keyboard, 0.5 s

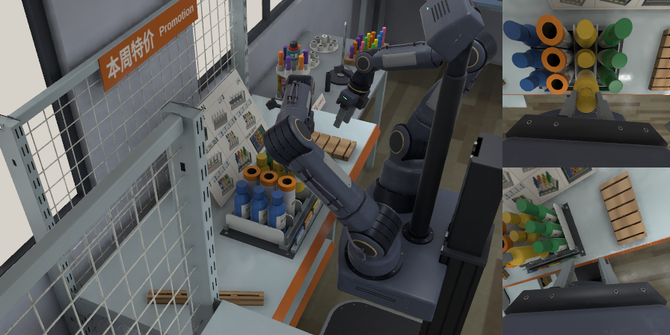R 271 1050 1503, -29 96 -2, 64 21 74, 45. L 118 1052 1354, 0 100 0, 51 0 86, 33. Base. Camera 1278, -1 64 77, 100 2 0

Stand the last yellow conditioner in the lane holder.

L> a4 f19 s1 q14 x33
